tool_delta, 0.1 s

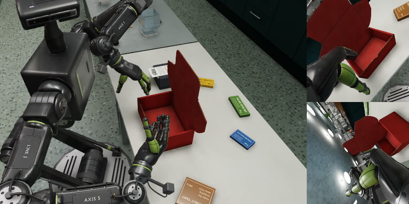R 14 573 513, -2 -72 69, 53 58 62, 96, tips 15 -12 123, 21 106 124, 4 106 125, -13 107 122, -28 104 102. L -77 684 766, 0 100 0, -100 0 5, 96, tips 15 12 123, 21 -106 124, 4 -106 125, -13 -107 122, -28 -104 102. Base. Camera 866, 1 70 72, 100 -1 0

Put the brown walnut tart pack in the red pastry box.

R578505452502557510500t500500500i500500500 L500500500500500500500 B500500500
